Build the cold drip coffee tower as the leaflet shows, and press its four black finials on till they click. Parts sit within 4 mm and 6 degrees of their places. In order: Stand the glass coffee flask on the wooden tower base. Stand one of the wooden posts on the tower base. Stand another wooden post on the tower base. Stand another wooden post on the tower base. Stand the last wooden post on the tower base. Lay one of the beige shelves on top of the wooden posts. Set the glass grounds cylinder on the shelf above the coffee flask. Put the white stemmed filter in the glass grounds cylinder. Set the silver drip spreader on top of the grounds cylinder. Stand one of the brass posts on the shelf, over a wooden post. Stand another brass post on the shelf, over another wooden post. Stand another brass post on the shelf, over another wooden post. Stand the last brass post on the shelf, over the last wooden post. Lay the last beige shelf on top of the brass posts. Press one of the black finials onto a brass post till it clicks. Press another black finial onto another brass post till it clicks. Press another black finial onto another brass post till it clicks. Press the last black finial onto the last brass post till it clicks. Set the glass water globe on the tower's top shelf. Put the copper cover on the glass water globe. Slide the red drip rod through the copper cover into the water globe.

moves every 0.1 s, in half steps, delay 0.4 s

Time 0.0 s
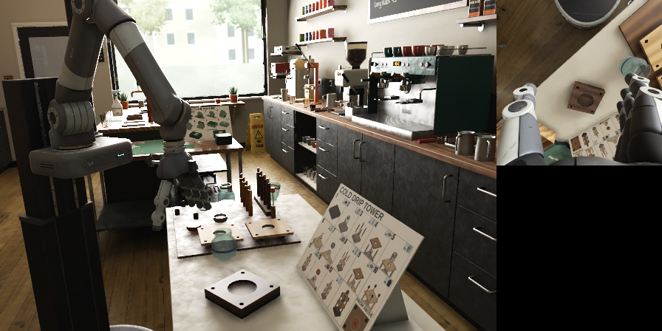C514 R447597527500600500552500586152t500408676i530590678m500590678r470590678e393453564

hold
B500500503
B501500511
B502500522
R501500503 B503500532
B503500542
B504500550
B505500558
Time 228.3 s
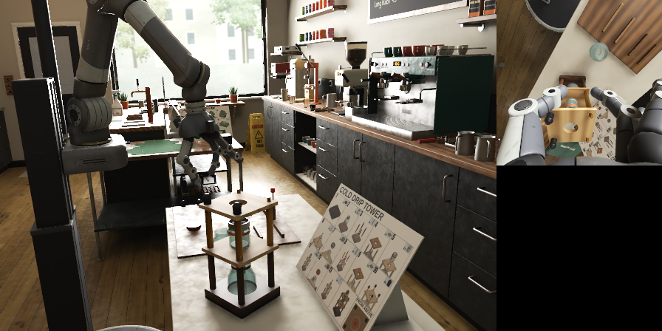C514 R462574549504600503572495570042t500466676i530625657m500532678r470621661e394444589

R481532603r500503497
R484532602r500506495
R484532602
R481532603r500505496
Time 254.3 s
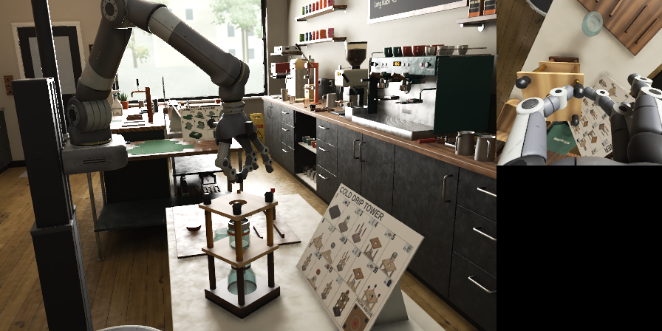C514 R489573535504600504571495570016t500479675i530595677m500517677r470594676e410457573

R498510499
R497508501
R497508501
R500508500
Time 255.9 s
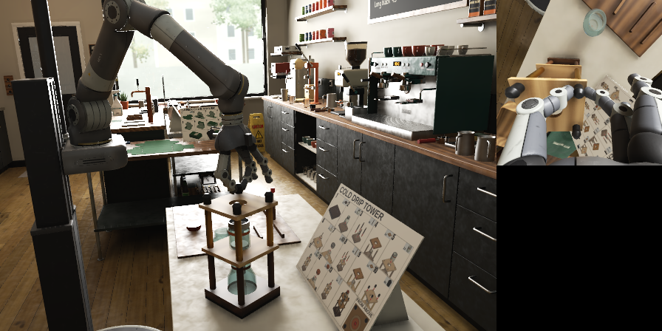C514 R488581535504600504571495570015t500479674i530595677m500518677r470594676e412459572

R500506500t500499500m500501500
Rt500497500m500502500
Rt500497500m500503500
Rt500491501i500509496m500509500r500509496
Rt500488501i500517491m500509500r500519490
Rt500486502i500521487r500520488
Rt500487502i500518487m500503501r500516489
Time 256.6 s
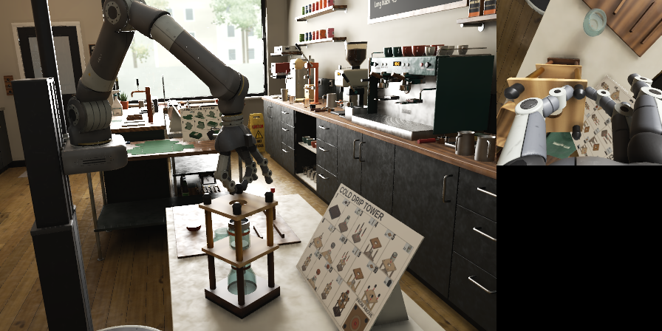C514 R488582535504600504571495570020t500478674i530595677m500520677r470594676e412459571

Rt500489502i500512491r500512491
R499502497t500490502i500508493r500509493
R499484497
R498462499i500502498r500502498
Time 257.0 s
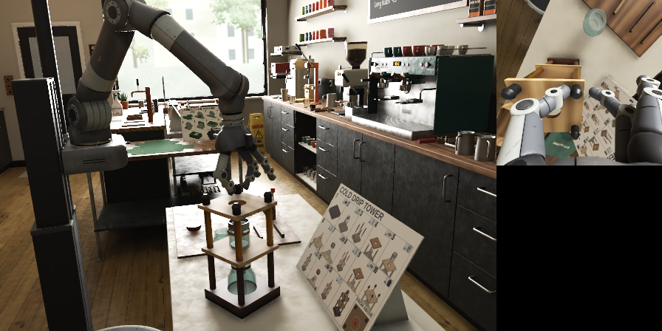C514 R488581535504600504571495570036t500470674i530610668m500529677r470611668e412459572

R498448508t500504500i500505496
R494450517t500507500i500505496
R487478534t500508500r500503497
R479510550499500502500
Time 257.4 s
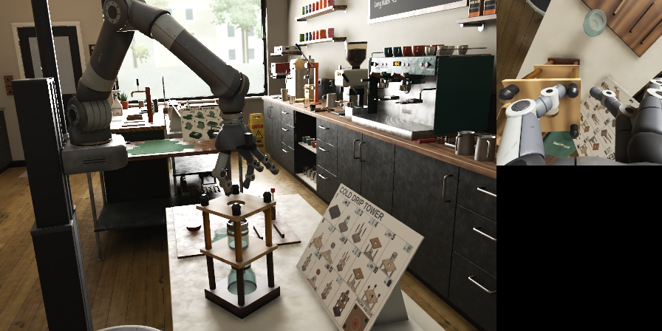C514 R488580535503600504571495570046t500460676i530621661m500530678r470624658e412459572

R473540563i500501499
R470558572499500502500t500498500m500503500
R470568572t500489500m500512500
R473572569497500501500t500484500i500502498m500517500
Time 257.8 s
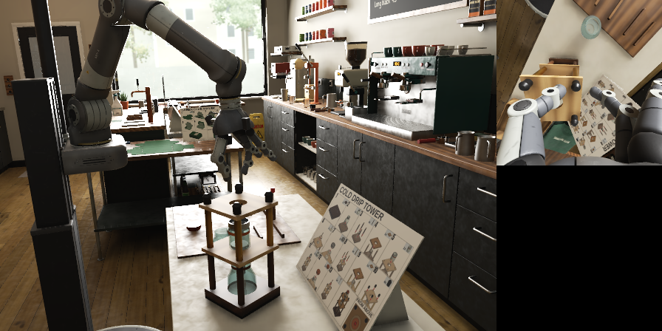C514 R487571538504600504571494570042t500464676i530624658m500530678r470622659e407454576

R472576567t500486499
R473578565
R475584557499500502500
R480588548
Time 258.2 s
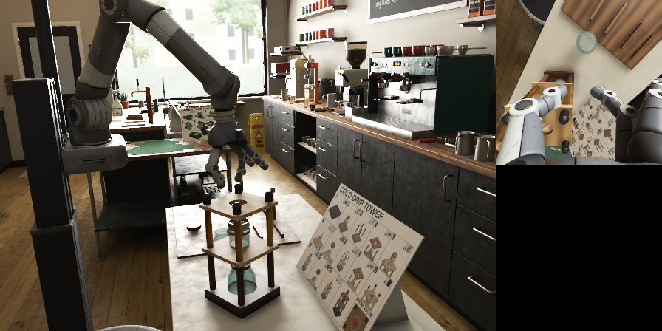C514 R481583554503600503571496570047t500464676i530623658m500534678r470622659e407452581

R486586536
R491578522
R494564511
R496550505
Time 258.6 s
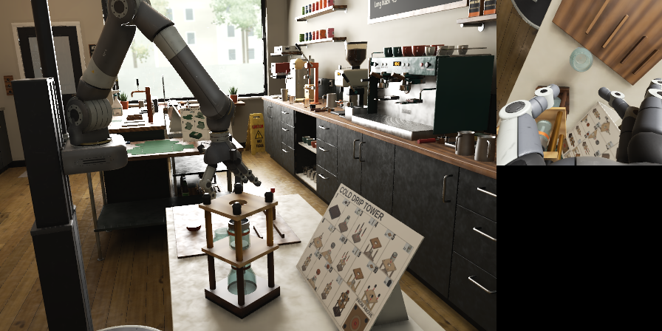C514 R475601568501600502572498570073t500451676i530623659m500547678r470622659e414456584

R499536502
R500524500
hold
R500502500
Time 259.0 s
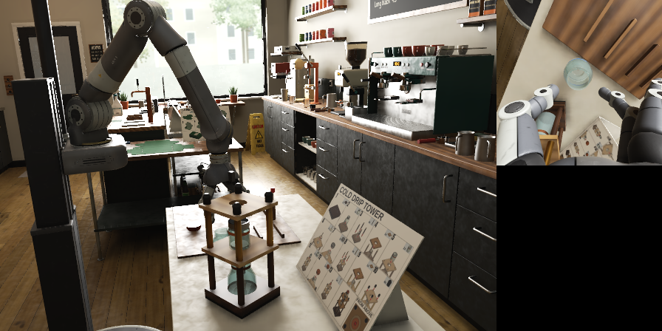C514 R473618573501600502572498570074t500450676i530623659m500547678r470622659e424464583

hold
hold
hold
R498514499
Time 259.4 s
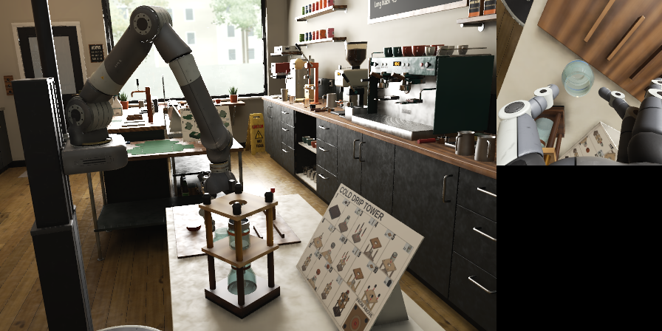C514 R473624574501600502572498570074t500450676i530623659m500547678r470622659e427467582

R496528501
R498532499
R500528500t500504500i500502498m500496500r500502498
R500520500t500505500m500495500
R500512500t500505500m500495499
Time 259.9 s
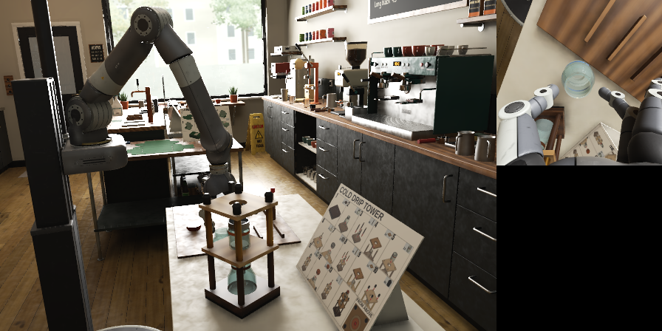C514 R473625574501600502572498570074t500450676i530623659m500547678r470622659e428468581

R498506499t500505500m500495499r500503497
Rt500505500m500495500
Rt500505500m500496500
Rt500505500m500496500
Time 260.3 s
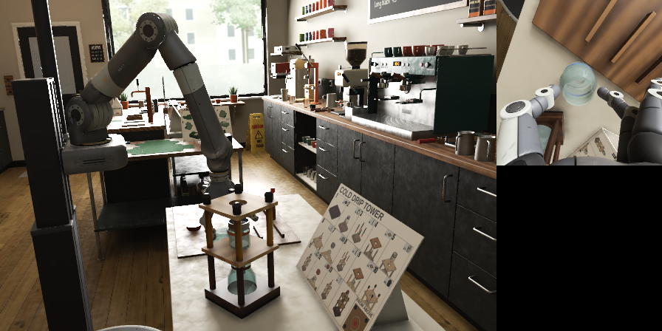C514 R473632574501600502571498570067t500453676i530622659m500544678r470621660e432472580

Rt500505500m500495500
Rt500505499i500502498m500492498r500503497
Rt500516496i500499501m500474493r500500499
Rt500527492i500496504m500459485r500497503
Rt500530490i500493506m500456482r500494504
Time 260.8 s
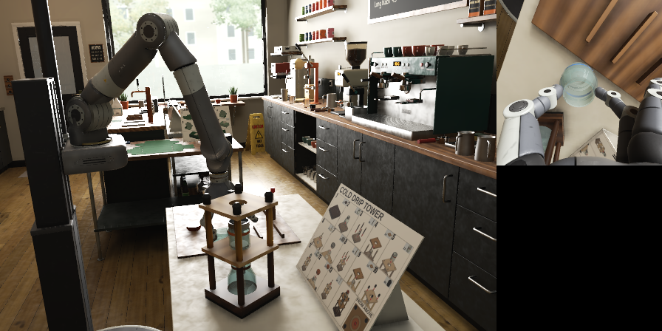C514 R472632573501600502571498570056t500459676i530622659m500538678r470621661e432473580

Rt500532490i500492506m500455482r500494504
Ri500492506r500493505
Ri500493505r500492505
R500498500i500494504r500492505
R500486500m500454481r500493504
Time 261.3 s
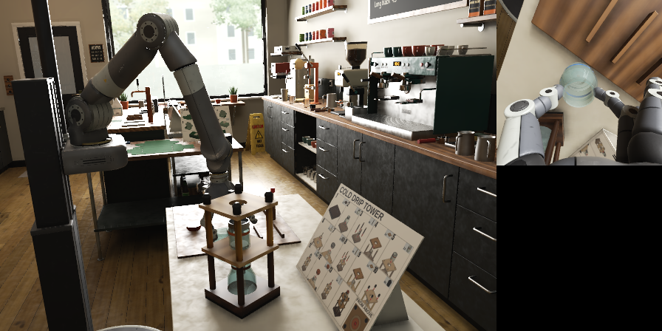C514 R472632574501600502571498570052t500460675i530619662m500536677r470617664e432473580

R500472500i500497502r500493504
R500450500i500497502
R499428502
R500410500i500499500r500497501
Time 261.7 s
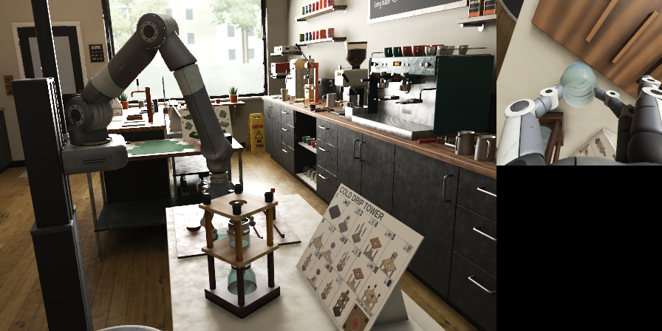C514 R472632573501600502571498570052t500461675i530609670m500536677r470606671e432473580

R500400500
R500394500i500499500r500498501
R500394500499500502500i500496502r500497501
R500396500
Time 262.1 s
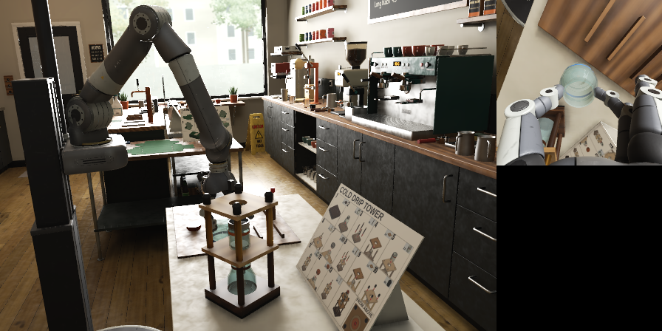C514 R473622573502600502572498570052t500461675i530605672m500536677r470600674e426465582

R500396500i500495502
R503394499
R502394492i500496501
R506398481i500496502
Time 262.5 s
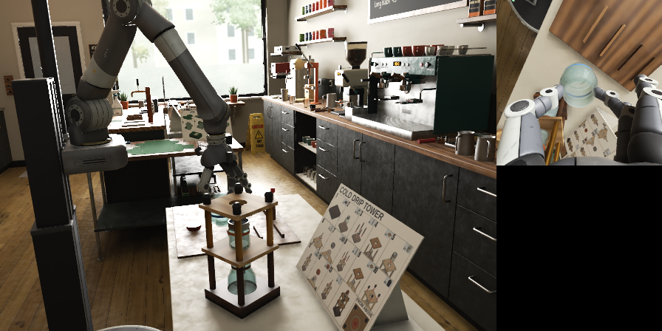C514 R472599573502600501571498570052t500461675i530603673m500536677r470597676e411453587

R511402468
R516412451
R521422435
R524438420
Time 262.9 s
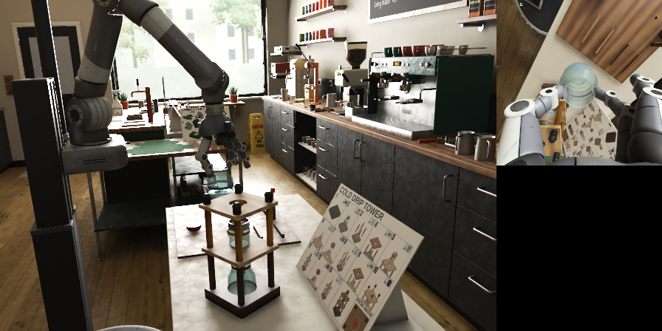C514 R472578573502600501571498570052t500461675i530598675m500536677r470594676e397445593

R527454410
R527468404
R528476402
R528482400
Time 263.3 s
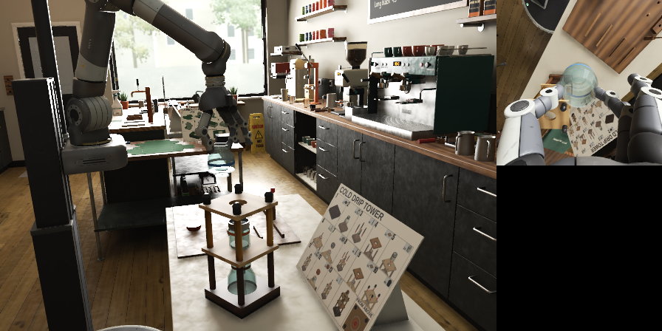C514 R475556563502600501571498570052t500461675i530594677m500536677r470594676e391443593

R528486400
R529496404
R527508410
R518526430
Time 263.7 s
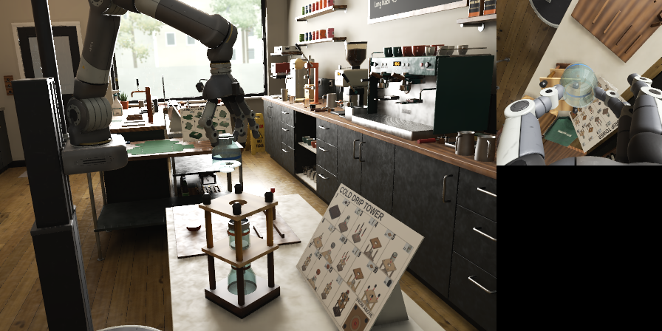C514 R480548545501600502571498570051t500461675i530594677m500536677r470595676e398447585

R513540454
R507546479
R501544496
R499534502
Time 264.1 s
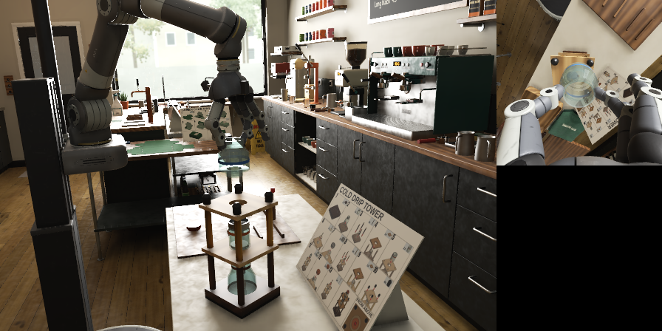C514 R487547520501600502571498570051t500461675i530594677m500536677r470595676e407455574

R499520502
R499510502
hold
hold
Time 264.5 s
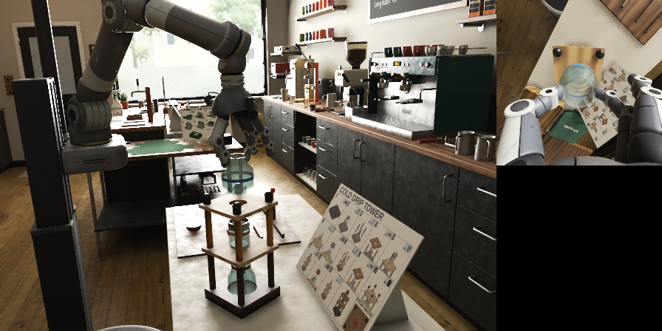C514 R489557514501600502572498570051t500461675i530594677m500536677r470595676e412460569

hold
hold
R498500499
R498504499
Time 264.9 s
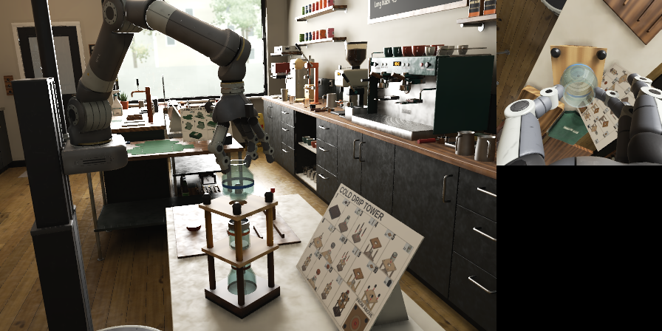C514 R489560514501600501571498570051t500461675i530594677m500536677r470595676e412461569

R497508501
R497510501
R497508501
R498508499
R500510500
R500510500
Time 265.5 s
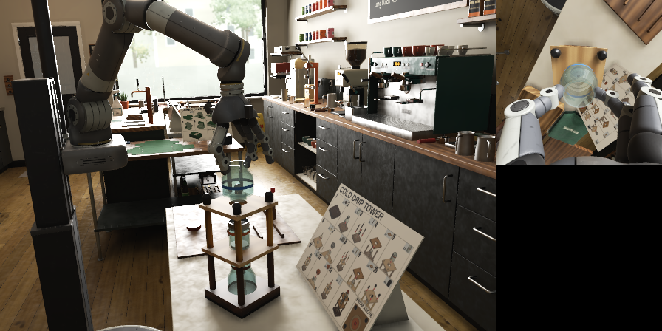C514 R488561514501600501571498570051t500461675i530594677m500536677r470595676e412461569

R499510502
R499508502
R500508500
R500508500
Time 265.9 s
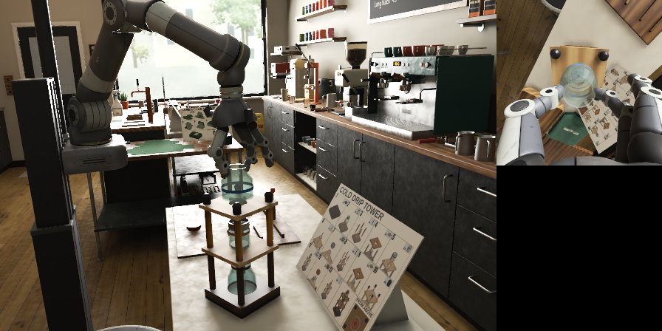C514 R488563514501600501571498570051t500461675i530594677m500536677r470595676e412461568

R500510500
R500510500
R500506500
hold
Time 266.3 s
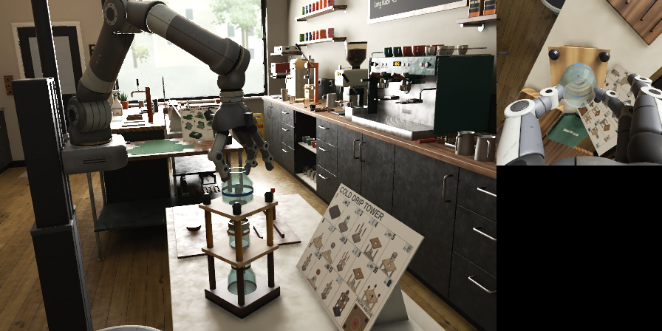C514 R488565514501600501571498570051t500461675i530594677m500536677r470595676e413462568

hold
Rt500516496m500476493
Rt500499500m500499500
Rt500499500m500501500
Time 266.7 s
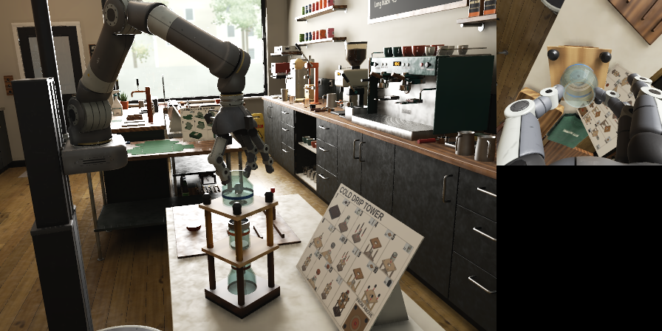C514 R488567514501600501571498570051t500461675i530594677m500536677r470595676e413462568

Rt500498500m500502500
Rt500497500m500503500
Rt500492500i500509496m500508500r500509496
Rt500491500i500517491r500517491
Rt500495500i500518489r500517490
R500494500i500515490r500516489
R500474500i500514490r500514489
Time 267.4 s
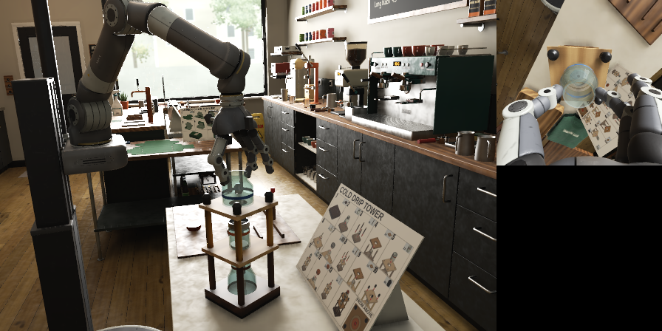C514 R488567514501600501571498570059t500458675i530595677m500540677r470595676e413462568

R497452501t500500501i500511492m500501501r500511492
R494444511
R490452524t500497500i500503497m500503500r500503498
R481476546t500497500
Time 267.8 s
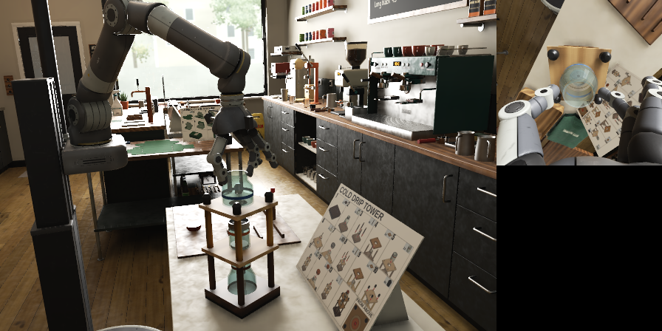C514 R488566514501600501571498570071t500451675i530615665m500546677r470615664e413462568

R471504569i500503497m500502500e464466533
R466528584
R463544589
R463552589r500501499
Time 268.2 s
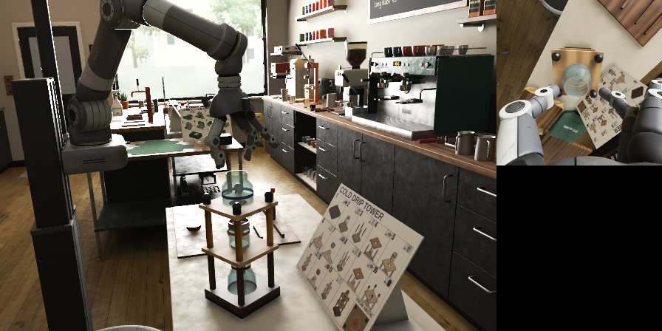C514 R487556518502600501571498570075t500450676i530622659m500548678r470625657e410458571

R463554587
R463554587
R463554587
R465554588
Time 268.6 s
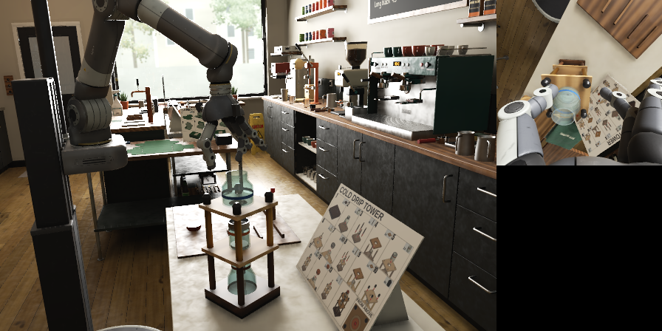C514 R479563536501600501571498570078t500449676i530622659m500550678r470624658e402451579

R464554585
R464554585
R464554585
R463554587
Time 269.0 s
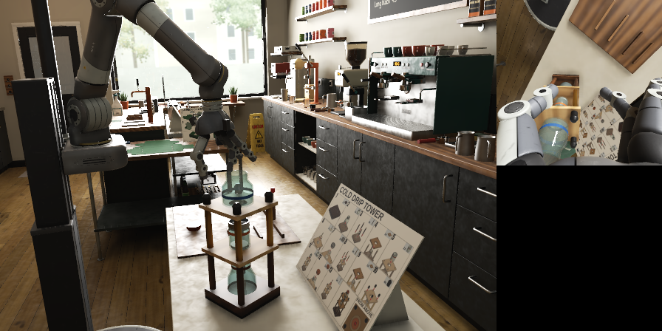C514 R471575556501600501572499570078t500449676i530622659m500550678r470623658e399447586

R463554587
R463554587
R463554587
R465554588
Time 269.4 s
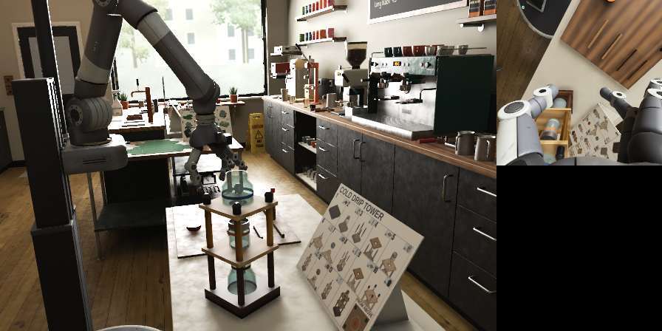C514 R464588575501600501572499570078t500449676i530622659m500550678r470623658e398446592

R465554588
R464554585
R463556587503498499500
R464556585
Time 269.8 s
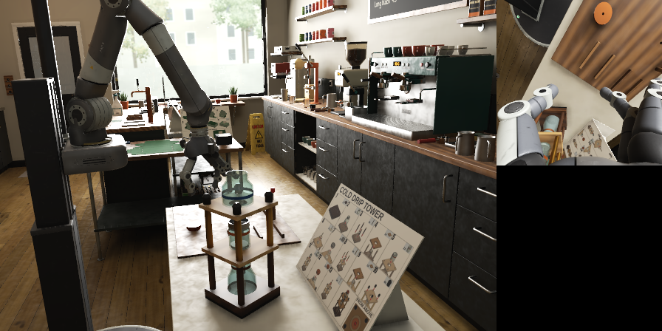C514 R456600595501600501572499570078t500449676i530622659m500550678r470623658e402447597

R465558583
R465564581
R467568575
R474570561
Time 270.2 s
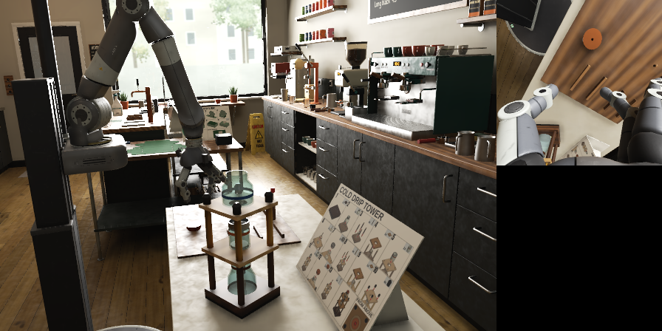C514 R448612614501600501571498570078t500449676i530622659m500550678r470623658e411450606

R481570544
R490564524
R497552510
R499536502
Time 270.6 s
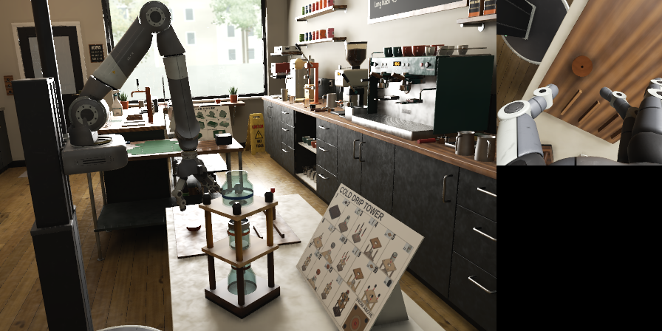C514 R441627631501600501571498570078t500449676i530622659m500550678r470623658e422459622

R500522500
R500510500
R500504500
hold
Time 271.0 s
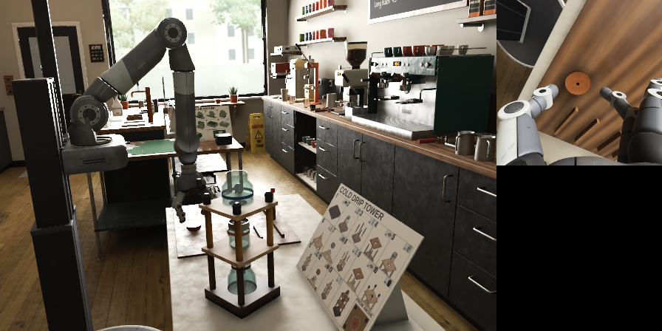C514 R439640636501600501571498570078t500449676i530622659m500550678r470623658e432472632

hold
hold
R499516497
R497532497t500504500i500502498m500496500
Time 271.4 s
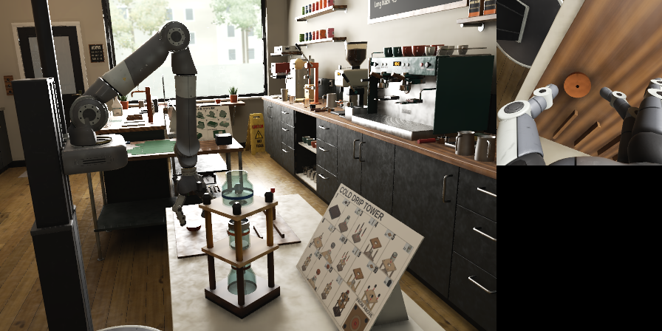C514 R439643636501600502571498570078t500449676i530622659m500550678r470623658e435475633

R499532497t500505500m500495500
R500522500t500505500m500495500
R498510499t500505500i500503497m500495500
Rt500505500m500495500
R500500500t500505500m500495500
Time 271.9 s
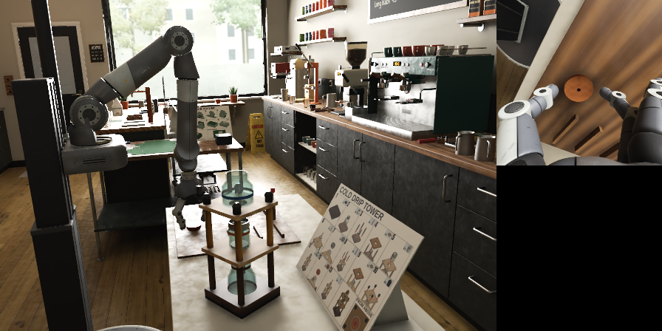C514 R439647636501600502571498570075t500450676i530622660m500548678r470623658e437478634

Rt500505500m500495500
Rt500505500m500495500
Rt500505500m500495500
Rt500505500m500495500
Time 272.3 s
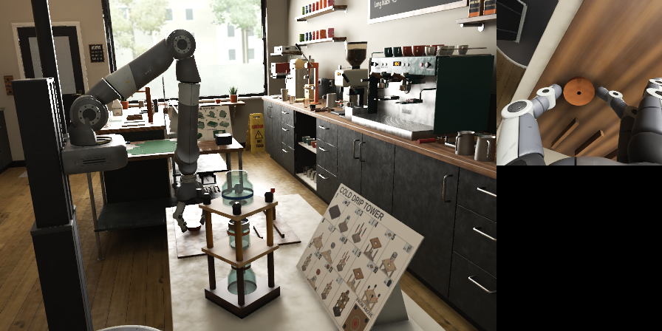C514 R439649636501600502571498570063t500456676i530621660m500542678r470623658e439481635

Rt500505499m500492498r500501499
Rt500516496i500501499m500475493r500498502
Rt500527491i500497503m500459484r500495505
Rt500531490i500493505m500455481r500492507
Rt500532489i500492506m500454480r500492507
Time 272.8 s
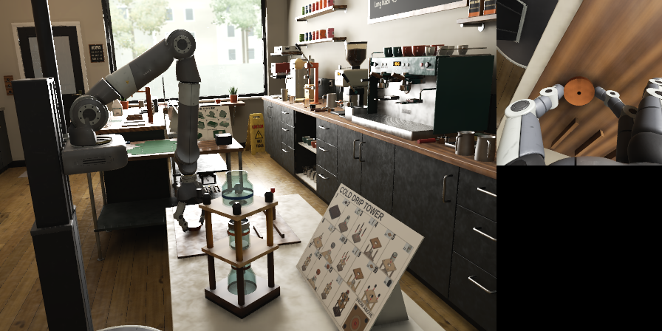C514 R439649636501600502571498570053t500460676i530621660m500537678r470623658e439481635

R500498500i500492506r500492506
R501486498i500492505
R501470496i500494504r500496503
R504450489
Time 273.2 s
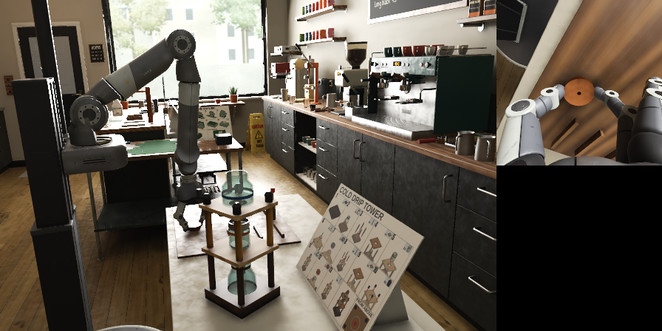C514 R439649636501600502571498570049t500462675i530617664m500535678r470618663e439481635

R510434476i500496502
R518424457
R526422441
R529424430t500530490i500496502r500499500
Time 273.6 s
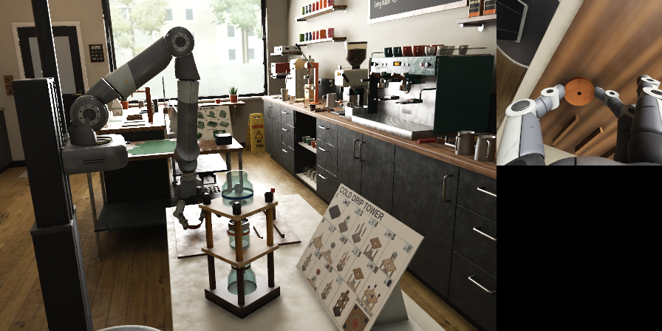C514 R439646635502600502571498570049t500463675i530607671m500535678r470608670e437478633

R531430424
R534436423i500496502
R536438421i500497501r500495503
R535438419i500497501r500493504
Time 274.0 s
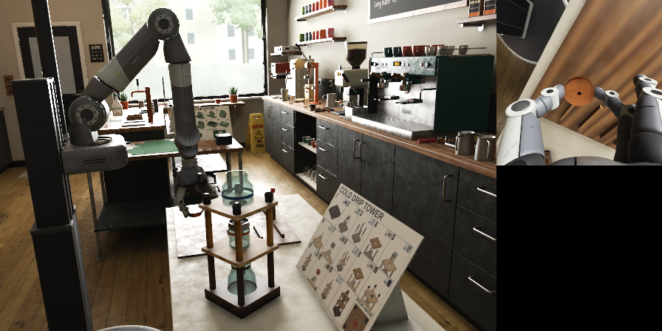C514 R443630627502600502571497570049t500463675i530603673m500535678r470609670e427463620

R533438418
R535436419i500497501
R534438421500502500500r500497501
R534438421
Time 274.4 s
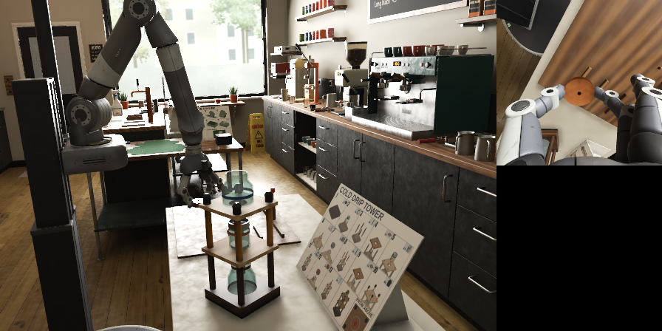C514 R450615609502600502571497570049t500463675i530598675m500535678r470606671e415453602

R534438421
R534438421r500497501
R537438419
R535438419
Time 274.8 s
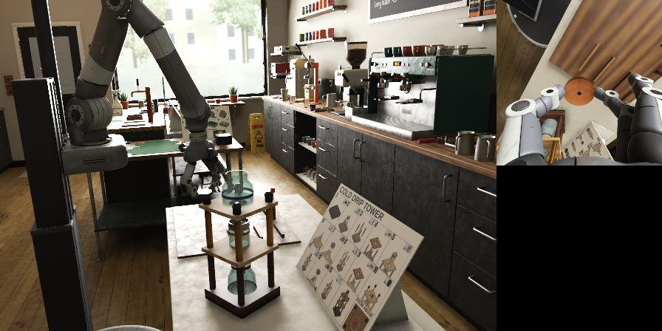C514 R457601591502600502571497570049t500463675i530595676m500535678r470600675e403448592

R535438419
R534438421
R534438421
R534438421500500500500
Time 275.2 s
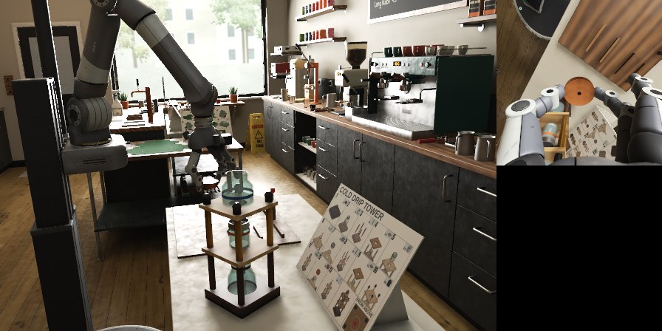C514 R464587573502600502571497570049t500463675i530594676m500535678r470596676e397446588

R534440421
R533438418
R535438419
R535440419
